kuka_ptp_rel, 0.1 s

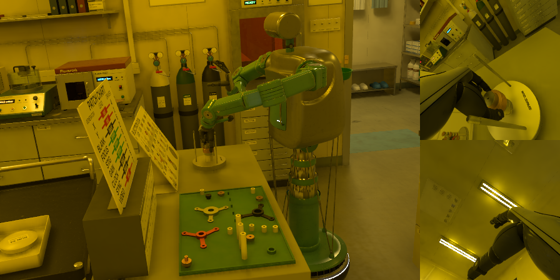R joints 41 70 -81 139 -105 -93 111, 376 -251 347, 93 0 36, -36 0 93, 96, tips 15 -12 123, 21 106 124, 4 106 125. L joints 96 37 -107 89 114 -42 -42, 510 105 83, 1 1 -100, -18 98 1, 26, tips 16 -19 124, 15 -74 125, 6 -45 62. Torso joints 329. Base. Camera 891 1845 702, -21 -93 -31, -97 24 -8

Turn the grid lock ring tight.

R: PTP_REL {A1 -0.03, A2 0.01, A3 -0.02, A4 0.01, A5 -0.05, A6 -0.03, A7 -0.01}
L: PTP_REL {A1 -1.74, A2 -3.37, A3 2.90, A4 -6.63, A5 2.59, A6 -8.79, A7 -12.17}
L: GRIP(10.9)
